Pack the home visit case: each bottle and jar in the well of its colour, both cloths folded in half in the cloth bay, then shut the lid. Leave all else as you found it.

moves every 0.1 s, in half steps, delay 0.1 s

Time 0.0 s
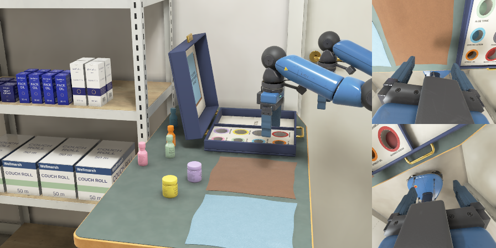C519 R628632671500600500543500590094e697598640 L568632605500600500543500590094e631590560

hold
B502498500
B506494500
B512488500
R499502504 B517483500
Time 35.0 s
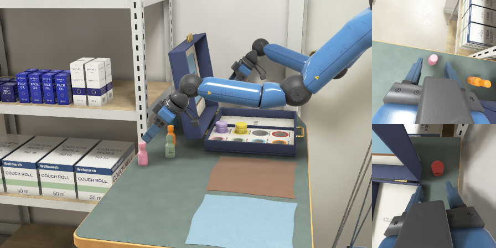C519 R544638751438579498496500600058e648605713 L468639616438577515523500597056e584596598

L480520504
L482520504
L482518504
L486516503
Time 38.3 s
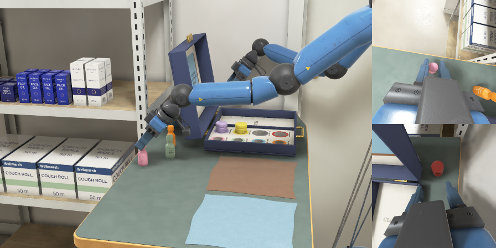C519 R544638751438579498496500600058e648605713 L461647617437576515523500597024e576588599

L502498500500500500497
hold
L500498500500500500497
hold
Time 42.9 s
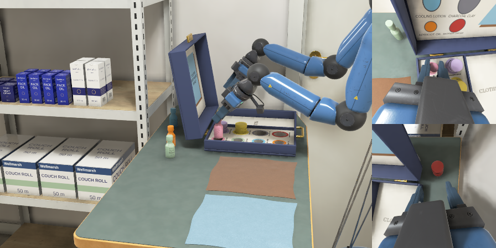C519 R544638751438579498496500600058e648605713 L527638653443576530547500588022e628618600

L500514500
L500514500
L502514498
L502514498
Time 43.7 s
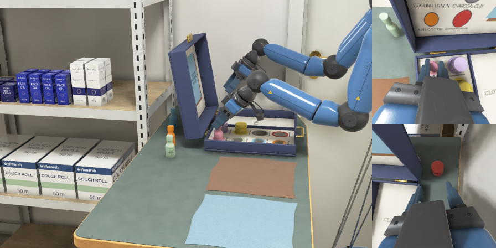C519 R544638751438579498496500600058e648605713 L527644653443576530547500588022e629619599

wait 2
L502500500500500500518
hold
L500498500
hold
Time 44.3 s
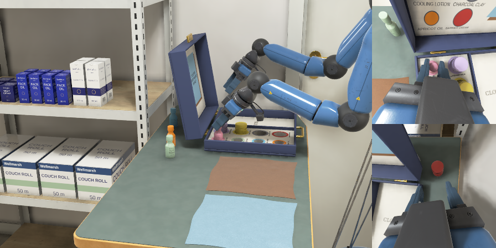C519 R544638751438579498496500600058e648605713 L527644653443576530547500588032e630619599

hold
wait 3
L504494499
L505484497
L511472496
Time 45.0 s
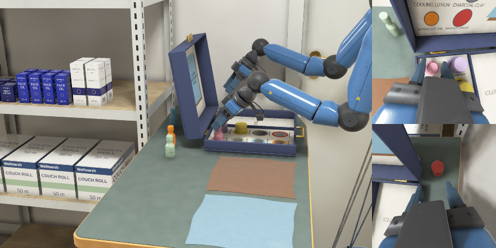C519 R544638751438579498496500600058e648605713 L527643653443576530547500588040e630619599

L515462493
L513458485
L507460476
L494472462499498496500
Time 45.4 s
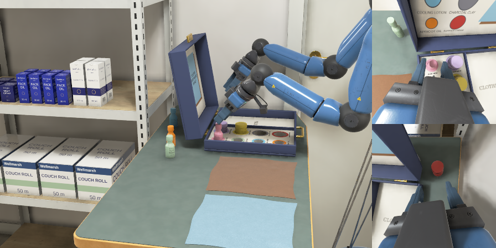C519 R544638751438579498496500600058e648605713 L530636651443576530547500588040e630619599

L483484448497496495500
L473492440497496495500
L470498435497498495500
L468500435497498495500
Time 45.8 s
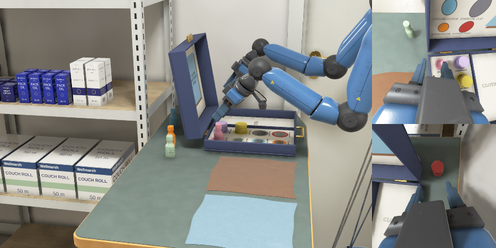C519 R544638751438579498496500600058e648605713 L526632640445578528545500589040e627618598

L466500438497496495500
L462500449497496495500
L457500462497496495500
L448502478497498495500
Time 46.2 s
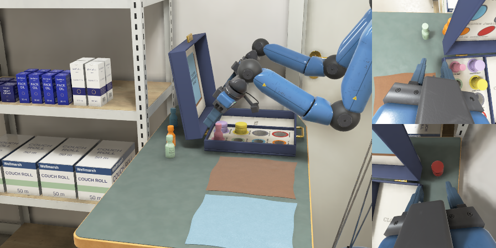C519 R544638751438579498496500600058e648605713 L518632627447581525543500590040e620617597

L441504492496500493500
L438502505496500493500
L435502512496500493500
L438508515497500495500
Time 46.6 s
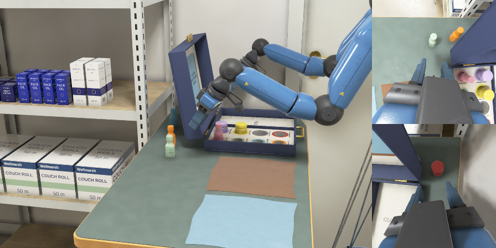C519 R544638751438579498496500600058e648605713 L506632625452585523542500591040e607612598

L444512516499500496500
L456518516
L466520513
L478516511
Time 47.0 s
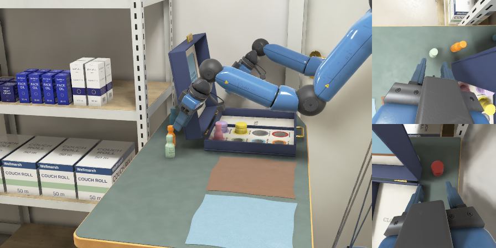C519 R544638751438579498496500600058e648605713 L493636629455587522543499590040e595605601

L485508507
hold
hold
hold
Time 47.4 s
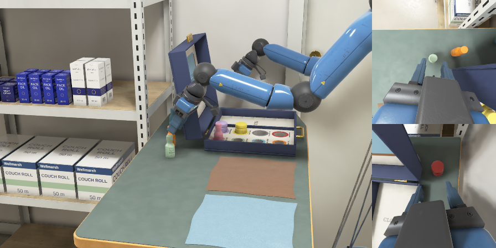C519 R544638751438579498496500600058e648605713 L489638630455587522543499590040e593603602

L496506501
L493514504
L489520504
L485524505498498500500
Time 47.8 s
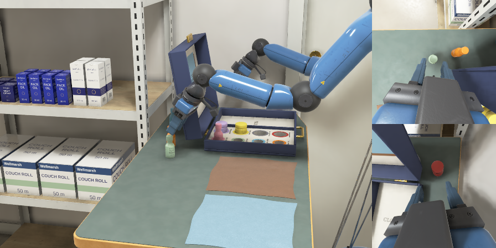C519 R544638751438579498496500600058e648605713 L488640631455586522543499590040e592603602

L483526508
L485526507
L489520504
L490516502
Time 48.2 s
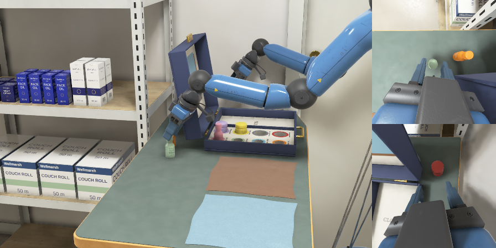C519 R544638751438579498496500600058e648605713 L485645632455587521542500591040e589600603

hold
hold
hold
hold
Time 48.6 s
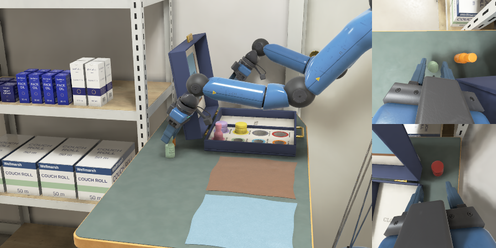C519 R544638751438579498496500600058e648605713 L483648633454587521542500591040e588599604

L500500500500500500497
hold
hold
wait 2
L502498500500500500497
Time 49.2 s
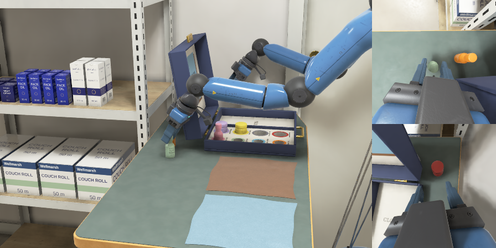C519 R544638751438579498496500600058e648605713 L483648633454587521542500591037e588599604

hold
L500500500500500500497
hold
L500498500500500500497
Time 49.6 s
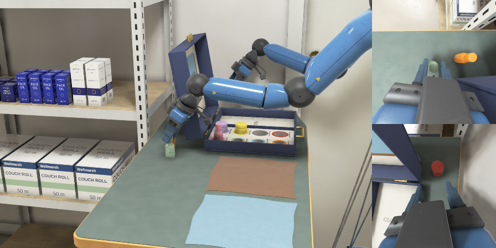C519 R544638751438579498496500600058e648605713 L483648633454587521542500591031e588599604

hold
L502500500500500500497
hold
L500498500500500500497
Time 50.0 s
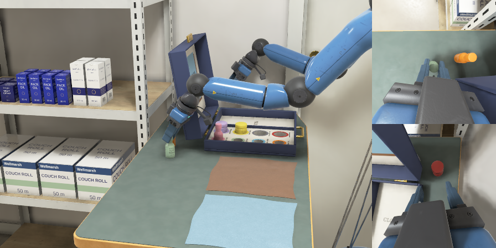C519 R544638751438579498496500600058e648605713 L484648633455587521542500591025e588599604

hold
L500498500500500500497
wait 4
L500494500
L500484500
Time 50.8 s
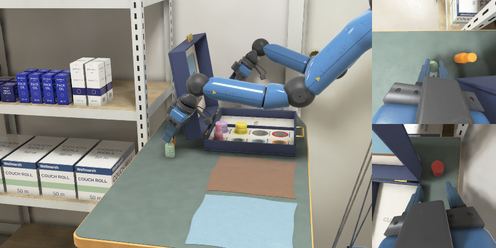C519 R544638751438579498496500600058e648605713 L484648633455587521542500591022e588599604

L500470500
L502460500
L506452499
L512450497
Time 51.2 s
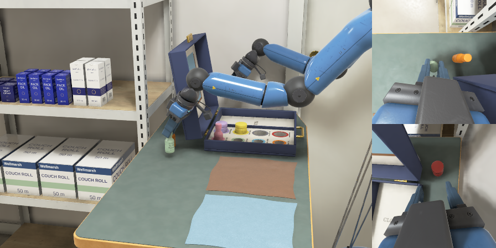C519 R544638751438579498496500600058e648605713 L484642633455587521542500591022e588599604

L529456492
L547466488
L562478483
L572486481
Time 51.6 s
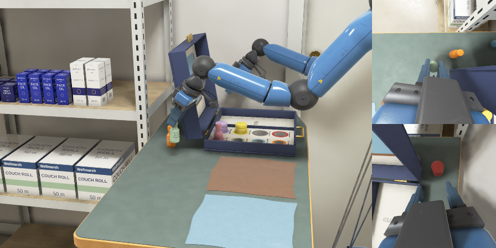C519 R544638751438579498496500600058e648605713 L490632631455587521542500591022e592602603

L577490479
L577490479
L576492484
L575494488500502500500
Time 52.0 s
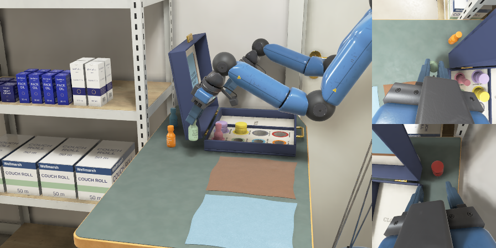C519 R544638751438579498496500600058e648605713 L506629626454587521542500591022e605610600

L573498499
L573500509
L574502519
L569504528
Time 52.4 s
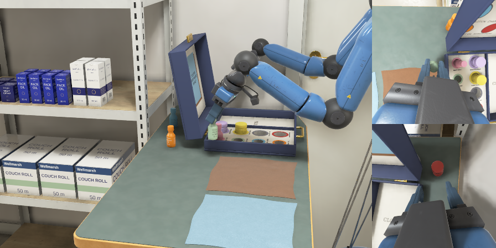C519 R544638751438579498496500600058e648605713 L523628625454586521542501591022e618616597

L567508535
L562508542
L552508550
L538508555
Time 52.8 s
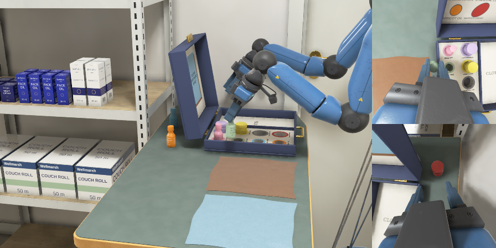C519 R544638751438579498496500600058e648605713 L538630633454586521542501591022e630619597

L525508560
L515508558502500500500
L509516541
L505522522
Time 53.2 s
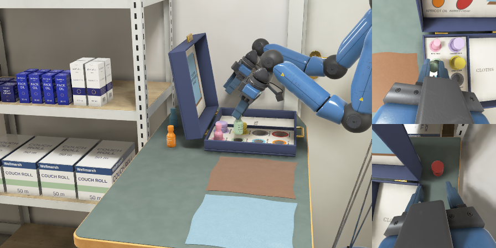C519 R544638751438579498496500600058e648605713 L544632646454586521542500591022e632619598

L502520510
L500514502
L502508498
hold
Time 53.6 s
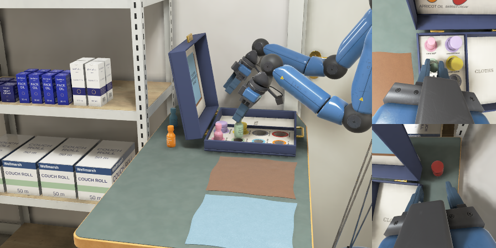C519 R544638751438579498496500600058e648605713 L545636649455586521542500591022e633619598

hold
L500498500
hold
L500502500
L500504500
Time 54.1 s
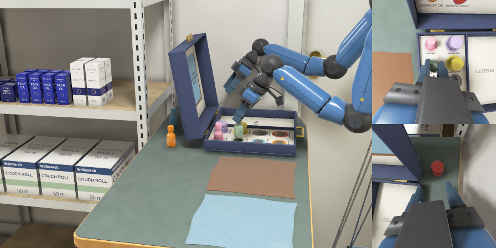C519 R544638751438579498496500600058e648605713 L545637649454586521542500591022e634619598

L500508500
L500512500
L502514500
L502516500
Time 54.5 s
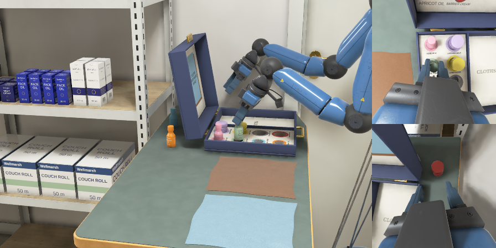C519 R544638751438579498496500600058e648605713 L545639649455586521542500591022e634619598

L500516500
L500514500
L500512500
L502512500
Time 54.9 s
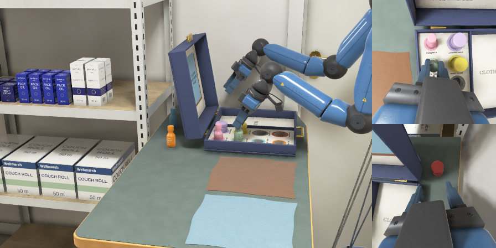C519 R544638751438579498496500600058e648605713 L545643649455586521542500591022e636620597

L502510500
L500506500
hold
hold
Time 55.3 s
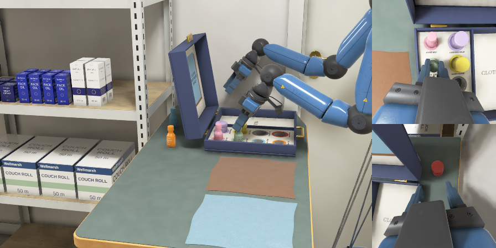C519 R544638751438579498496500600058e648605713 L545645649454586521542500591022e636620597

hold
L500500500500500500518
hold
hold
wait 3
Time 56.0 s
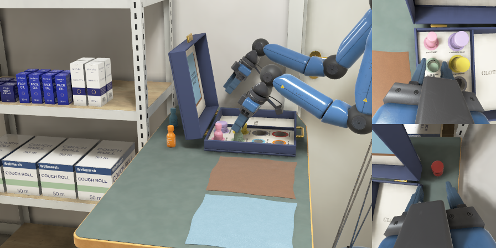C519 R544638751438579498496500600058e648605713 L545645649454586521542500591040e636620597

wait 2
R500500500 L504494499
R496502501 L505486497
R492502502 L507476496
R490504502 L511466494
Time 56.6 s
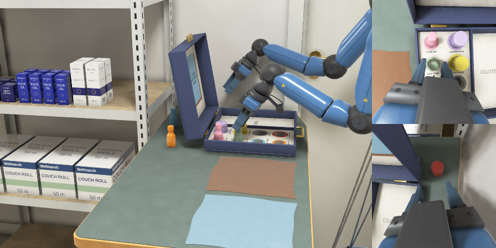C519 R543638751438579498496500600058e648605713 L546643648455586521542500591040e636620597

R488506503 L512458491
R486506503 L512454489
R484506503 L505460487505494497500
R482508504 L497468484512490491500
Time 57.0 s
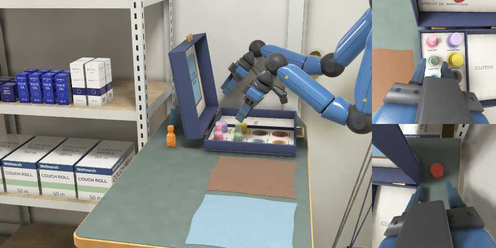C519 R540640752438579498496500600058e646604714 L548633646455586522542499591040e636620597

R480508504 L486480481516486490500
R478508505 L479488478518484490500
R478508505 L477492478520484488500
R480508504 L475492479520484488500
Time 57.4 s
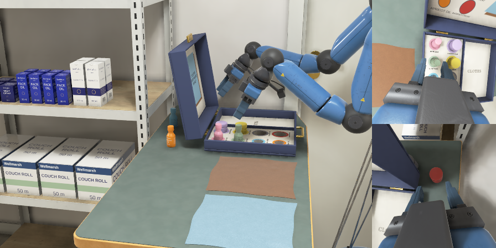C519 R536641753438579498496500600058e642601716 L545629642459587528531484594040e632619597

R482508504 L475492479518482490500
R483508506 L477492478518482490500
R483510506 L477492478520484488500
R482510504498500498500 L477492478520484488500
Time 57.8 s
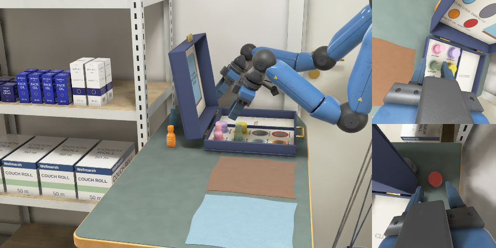C519 R531644754438579498496500600058e639597717 L539628637463585536516468593040e628618597

R482512502 L475490479520484490500
R484514501 L475490479520484490500
R484516501 L475490479518482490500
R486514501 L475490479518482490500
